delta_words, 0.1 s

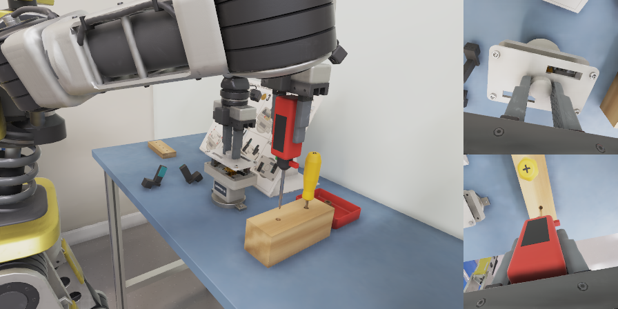R 108 155 548, 1 100 2, 60 0 -80, 42. L 15 271 751, 0 100 0, 59 0 -80, 27. Base. Camera 1256, 2 35 94, 100 -6 0

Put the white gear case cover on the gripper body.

R up 1 tipaway 0 close 10 L left 1 down 5 away 1 tipaway 0 close 27
